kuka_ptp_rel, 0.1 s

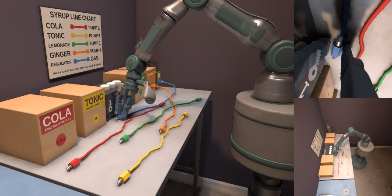R joints -33 50 94 31 28 -91, 539 398 17, 4 31 -95, -99 -10 -7, 28. Torso joints 236. Base. Camera -217 977 382, 69 -67 -28, -70 -72 0

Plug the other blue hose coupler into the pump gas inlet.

GRIP(0.0)
